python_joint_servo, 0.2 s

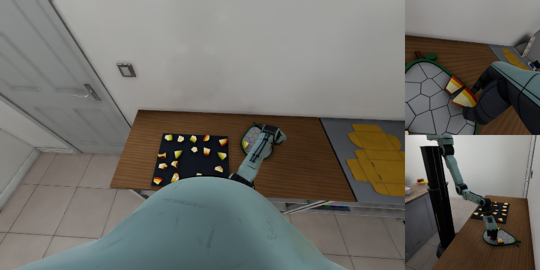R joints 32 26 66 -17 -60 30, 633 -383 904, -1 1 -100, 54 -84 -1, 21, tips 20 28 148, 20 82 150, 9 54 76, -14 51 68. Torso joints 795. Base. Camera 101 4 1762, 55 4 -83, 7 -100 0
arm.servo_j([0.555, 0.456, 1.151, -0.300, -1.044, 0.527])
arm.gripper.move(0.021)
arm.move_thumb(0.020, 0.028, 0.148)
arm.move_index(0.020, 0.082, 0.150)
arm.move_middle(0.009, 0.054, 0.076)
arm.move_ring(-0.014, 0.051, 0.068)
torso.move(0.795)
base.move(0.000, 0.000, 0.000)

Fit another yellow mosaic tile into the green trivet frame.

arm.servo_j([0.550, 0.499, 1.051, -0.366, -1.005, 0.638])
arm.gripper.move(0.006)
arm.move_thumb(0.020, 0.040, 0.146)
arm.move_index(0.022, 0.069, 0.147)
arm.move_middle(0.009, 0.053, 0.077)
